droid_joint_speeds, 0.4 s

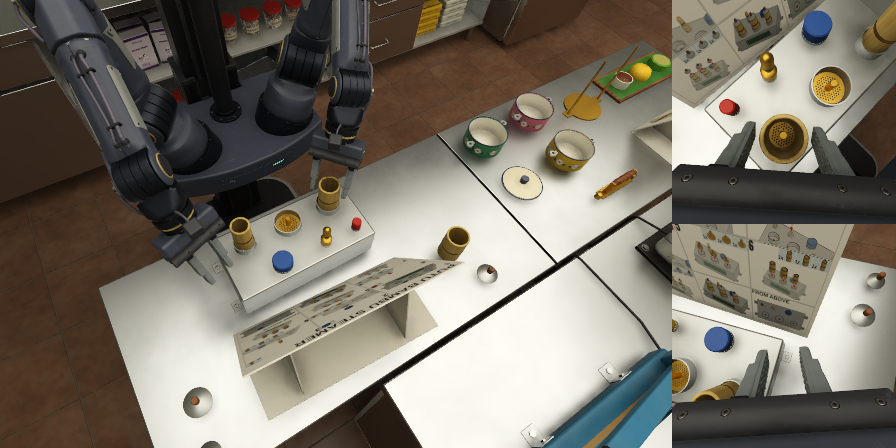R joints -49 14 -54 108 8 35 147, 497 -219 198, 46 18 -87, 35 -94 -1, 34. L joints -31 12 -13 119 -2 32 147, 416 75 160, 29 -35 -89, -76 -65 0, 63. Torso joints 507. Base. Camera 861 -230 918, -41 31 -86, 52 85 6

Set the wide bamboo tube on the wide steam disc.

[0.00, 0.01, 0.00, 0.00, 0.00, 0.00, 0.01, 0.69, 0.18, -0.17, -0.12, -0.33, 0.04, 0.41, -0.20, 0.31, 0.000, 0.000, 0.000, 0.000]
